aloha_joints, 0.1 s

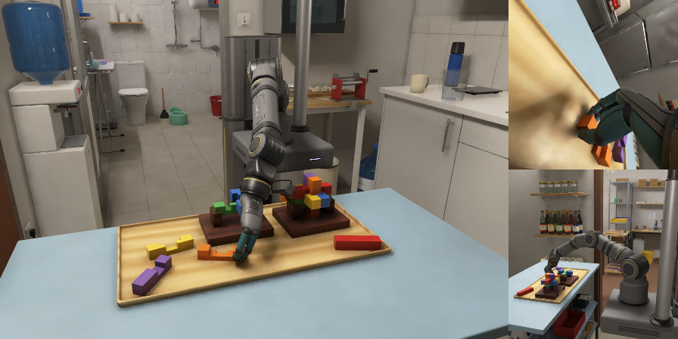R joints 27 60 10 60 -49 27 25, 635 -280 842, -11 -32 -94, 94 -33 0, 19, tips 13 21 105, 17 53 106, 3 53 106. Torso joints 525. Base. Camera 1279 -461 1274, -89 29 -35, 31 95 0
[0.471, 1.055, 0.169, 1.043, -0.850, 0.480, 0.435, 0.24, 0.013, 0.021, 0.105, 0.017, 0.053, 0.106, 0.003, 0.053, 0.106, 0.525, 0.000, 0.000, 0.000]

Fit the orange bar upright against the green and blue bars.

[0.482, 1.041, 0.190, 1.046, -0.859, 0.495, 0.428, 0.05, 0.014, 0.035, 0.101, 0.017, 0.045, 0.103, 0.004, 0.046, 0.104, 0.525, 0.000, 0.000, 0.000]
